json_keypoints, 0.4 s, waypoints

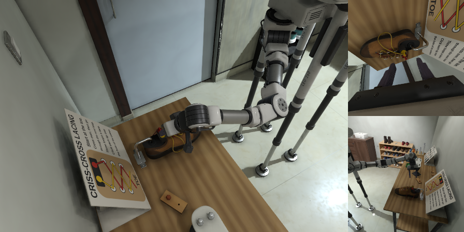R 834 191 1008, 25 -51 -83, 97 12 21, 55. Camera 981 686 1734, -20 -59 -78, -92 39 -6
{"arm": {"points": [804.2, 251.7, 1106.9, 797.1, 186.2, 999.8, 870.2, 195.4, 1015.9]}}

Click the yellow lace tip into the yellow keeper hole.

{"arm": {"points": [780.4, 233.8, 1147.5, 778.4, 202.8, 1021.8, 869.1, 204.5, 1057.7]}}
